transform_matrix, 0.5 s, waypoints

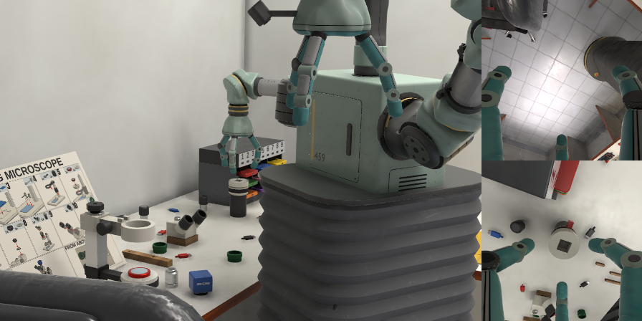R -93 -725 155, 1 0 -100, -29 96 0, 83, tips 0 -50 146, 43 25 146, -43 25 146. L 426 419 506, -1 0 -100, 0 -100 0, 142, tips 0 82 147, 71 -41 147, -71 -41 147. Base. Camera 998 1191 638, -49 -85 -21, -87 50 2
right matrix: -0.957 -0.292 0.005 -0.093 -0.292 0.957 0.004 -0.725 -0.006 0.002 -1.000 0.155; gripper: 0.083; thumb: 0.000 -0.050 0.146; index: 0.043 0.025 0.146; middle: -0.043 0.025 0.146
left matrix: 1.000 0.000 -0.010 0.426 0.000 -1.000 0.005 0.419 -0.010 -0.005 -1.000 0.506; gripper: 0.142; thumb: 0.000 0.082 0.147; index: 0.071 -0.041 0.147; middle: -0.071 -0.041 0.147
base: 0.000 0.000 0.000

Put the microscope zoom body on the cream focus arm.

right matrix: -0.958 -0.286 0.000 -0.096 -0.286 0.958 -0.002 -0.723 0.000 -0.002 -1.000 0.122; gripper: 0.084
left matrix: 1.000 0.000 -0.010 0.426 0.000 -1.000 0.004 0.419 -0.010 -0.004 -1.000 0.506
